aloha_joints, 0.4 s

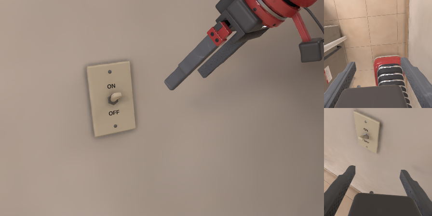R joints -60 21 31 13 -23 -36 57, 708 -197 1190, 36 -68 -64, -89 -46 0, 80. L joints 7 38 -8 1 7 -39 11, 706 110 1237, 0 0 -100, 0 -100 0, 80. Torso joints 806. Camera 985 278 1291, -41 -87 -26, -89 45 -7
[0.127, 0.661, -0.144, 0.013, 0.127, -0.673, 0.193, 1.00, -1.051, 0.367, 0.537, 0.235, -0.404, -0.625, 0.994, 1.00, 0.806]

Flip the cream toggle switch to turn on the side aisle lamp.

done
